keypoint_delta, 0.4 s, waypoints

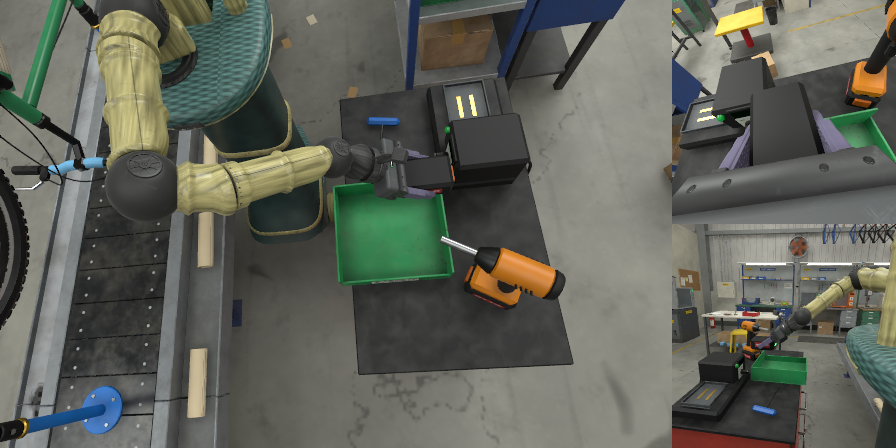R 86 737 337, 80 59 5, 6 0 -100, 72. Camera 870, -13 94 31, 99 14 0

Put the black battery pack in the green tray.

R467545441500501490499500511
